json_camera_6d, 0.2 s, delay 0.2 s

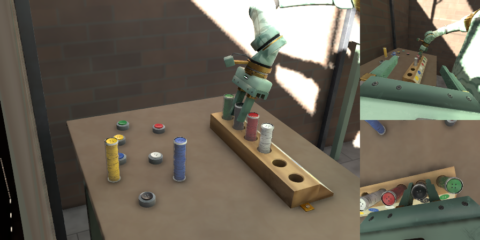R 161 -15 1055, -34 89 32, -38 -44 81, 31. L 429 2 646, -60 -32 74, 80 -17 58, 110. Base. Camera 562, 2 -89 -46
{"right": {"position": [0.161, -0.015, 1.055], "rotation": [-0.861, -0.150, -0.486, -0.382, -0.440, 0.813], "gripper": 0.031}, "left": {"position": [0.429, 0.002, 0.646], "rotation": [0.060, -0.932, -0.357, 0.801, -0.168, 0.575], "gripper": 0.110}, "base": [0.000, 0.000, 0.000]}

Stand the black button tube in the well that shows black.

{"right": {"position": [0.161, -0.015, 1.057], "rotation": [-0.861, -0.151, -0.486, -0.382, -0.440, 0.813], "gripper": 0.052}, "left": {"position": [0.429, 0.002, 0.646], "rotation": [0.061, -0.932, -0.357, 0.801, -0.168, 0.575], "gripper": 0.110}, "base": [0.000, 0.000, 0.000]}
